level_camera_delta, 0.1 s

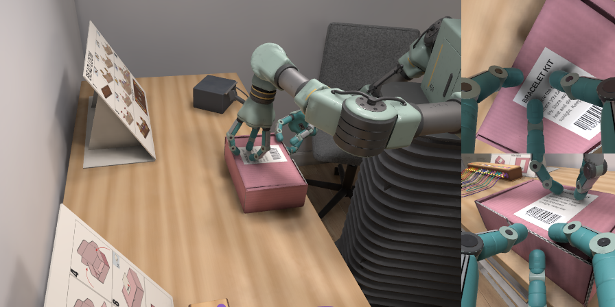R 180 603 928, -53 10 -84, -65 58 48, 25, tips 0 -21 146, 18 10 146, -18 9 146. L 68 590 861, -16 99 -3, 30 8 95, 31, tips 0 21 144, 22 -13 146, -19 -15 145. Base. Camera 675, 2 57 82, 100 -4 0

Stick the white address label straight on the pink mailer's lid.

R499500499500500500500i500500500m500501500 L526507505500500499485t500495499i490506496m505507497 B500500500
